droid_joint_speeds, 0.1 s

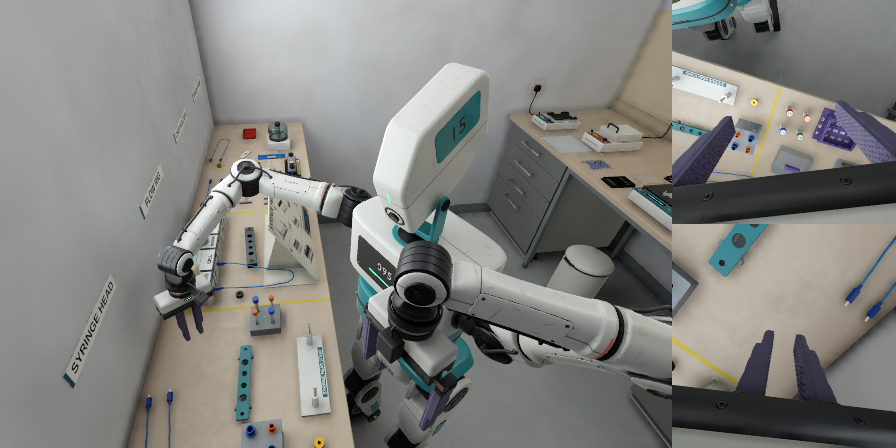R joints 107 47 -116 86 100 -74 117, 538 -304 114, 7 1 -100, 99 15 7, 26. L joints -12 138 52 109 -35 98 -129, 306 213 409, 0 0 -100, 0 100 0, 128. Torso joints 402. Base. Camera 564 399 985, -45 -63 -63, -82 57 2

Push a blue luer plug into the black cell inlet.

[-0.13, -0.47, 0.10, -0.55, 0.07, 0.00, 0.65, 0.80, 0.00, 0.01, 0.00, 0.00, 0.00, 0.00, 0.00, 0.00, 0.000, 0.000, 0.000, 0.00]
